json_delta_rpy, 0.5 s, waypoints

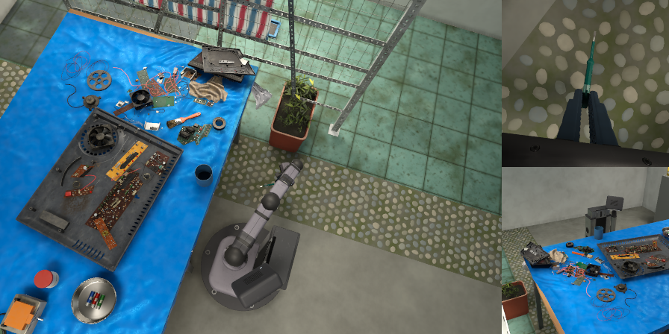R -48 -510 91, 20 11 -97, 49 -87 0, 11. Camera 54 206 2151, 4 -35 -94, -95 -30 7

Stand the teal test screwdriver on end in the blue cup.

{"arm": {"position": {"x": -0.3, "y": 0.2, "z": 128.3}, "grip": 0.06}}
